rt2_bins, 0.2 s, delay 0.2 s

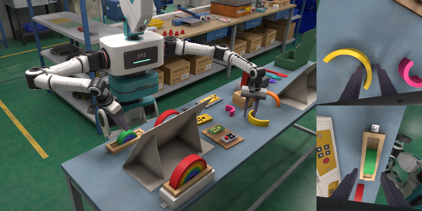R 369 -237 115, -7 40 -91, -99 -17 0, 62. L 534 465 25, 0 0 -100, -76 -64 0, 36. Base. Camera 1403 -676 865, -74 46 -50, 53 85 0

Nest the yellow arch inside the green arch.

0 128 128 128 128 128 128 131 128 128 128 128 128 128 243 128 128 128
